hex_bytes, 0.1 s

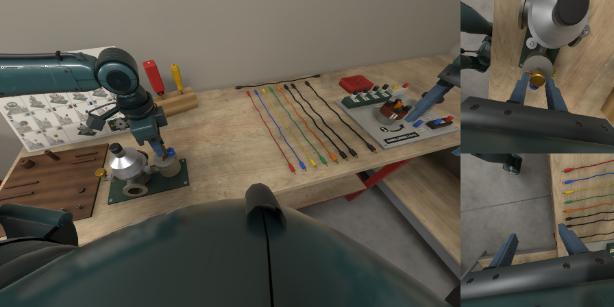R 364 215 212, 0 100 -1, -32 1 95, 75. L -194 362 298, 2 100 0, -34 1 94, 32. Base. Head 8 53. Camera 1316, 0 80 60, 100 0 0

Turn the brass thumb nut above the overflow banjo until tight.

8008008008008008005148047FC804805802568B5A800800800800800
